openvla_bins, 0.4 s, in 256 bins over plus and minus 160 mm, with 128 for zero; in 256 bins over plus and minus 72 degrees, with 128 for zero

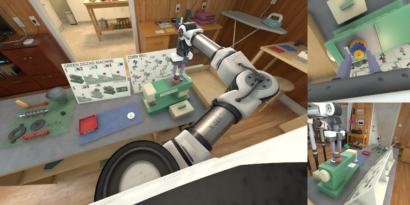R 153 -192 650, 0 59 80, -97 18 -14, 36. Base. Camera 671, 0 -60 -80

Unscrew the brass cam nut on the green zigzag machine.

128 133 135 128 128 128 84 128 128 128
